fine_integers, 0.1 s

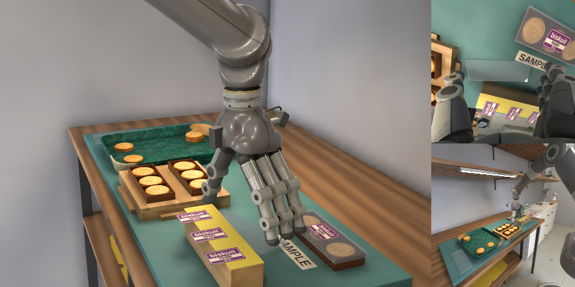R 605 -161 67, 2 -5 -100, 27 -96 6, 152, tips 0 -95 175, 30 92 177, 0 93 177, -30 92 177. Base. Camera 225 -897 467, 38 86 -33, 91 -40 0
60519,-16056,6665,30569,4186,129,15230,0,-9469,17477,3034,9224,17683,0,9269,17703,-3034,9231,17721,0,0,0

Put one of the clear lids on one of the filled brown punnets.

60427,-16056,6267,30568,4192,128,15230,0,-9421,17519,3034,9276,17754,0,9246,17733,-3034,9266,17748,-2,0,0
